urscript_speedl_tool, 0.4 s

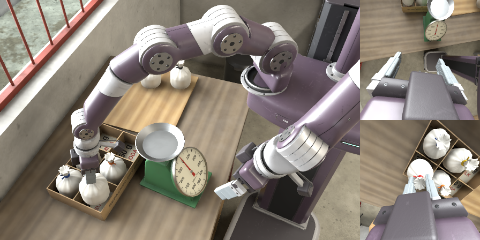R -276 901 578, -13 99 -5, -30 0 95, 30. L 118 665 420, -36 88 30, 63 0 77, 94. Base. Camera 1862, -1 75 66, 100 1 0

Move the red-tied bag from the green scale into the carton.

speedl(in_tool([-0.011, 0.001, 0.082, 0.00, 0.00, 0.00]), a=5) # right
rq_move(255) # right
speedl(in_tool([0.000, 0.000, 0.000, 0.00, 0.00, 0.00]), a=5) # left
rq_move(0) # left
set_base([0.000, 0.000, 0.000])
